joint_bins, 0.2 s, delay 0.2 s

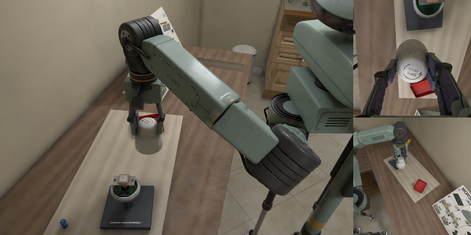R joints -68 120 63 99 55 108 -129, 630 55 207, 1 1 -100, 99 -11 1, 53. Torso joints 570. Base. Camera 553 578 664, 0 -77 -63, -100 0 0

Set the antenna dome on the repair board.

127 114 135 145 140 120 146 85 128 128 128 128
